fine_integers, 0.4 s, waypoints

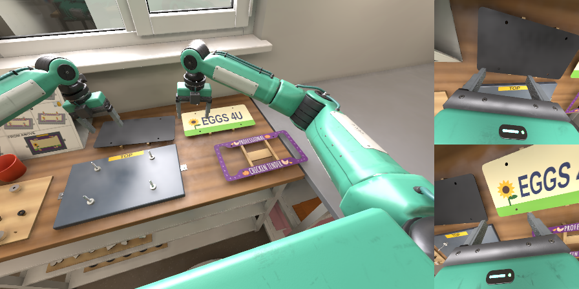R 661 -81 100, 1 13 -99, -12 -98 -13, 92. L 692 232 93, -1 -15 -99, -12 -98 15, 92. Base. Head -16 48. Camera 132 -21 521, 64 -19 -75, -28 -96 0
66112,-8050,10044,-30007,1838,-25,9200,69200,23225,9346,29905,-1742,-31,9162,0,0,0,-2805,8386

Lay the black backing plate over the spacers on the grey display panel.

71668,3012,6742,-29652,2251,-242,9200,74745,26321,7496,29559,-2119,6,9162,-2,2,1,-2817,8385
